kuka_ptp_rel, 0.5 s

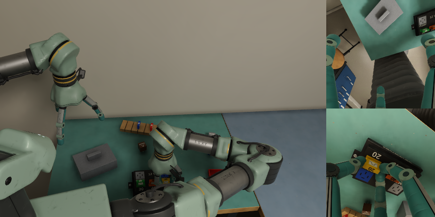R joints 54 73 -64 135 -141 109 124, 333 -339 51, 4 -1 -100, 17 98 0, 16, tips 0 -37 146, 5 2 147, -4 2 147. L joints 109 0 -85 82 -113 121 -47, 444 -86 293, 0 0 -100, 0 -100 0, 142, tips 0 82 147, 71 -41 147, -71 -41 147. Torso joints 357. Camera -220 -122 903, 71 -26 -66, -30 -95 6

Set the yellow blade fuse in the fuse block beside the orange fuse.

R: PTP_REL {A1 0.06, A2 -0.05, A3 -0.01, A4 0.28, A5 -0.15, A6 0.20, A7 0.20}
R: GRIP(29.8)
R: SET_thumb({thumb_x 0.0, thumb_y -36.5, thumb_z 9.1})
R: SET_index({index_x 32.5, index_y 19.3, index_z 26.2})
R: SET_middle({middle_x -34.4, middle_y 19.4, middle_z 27.1})
L: PTP_REL {A1 0.00, A2 0.24, A3 0.13, A4 0.45, A5 0.00, A6 -0.01, A7 0.24}
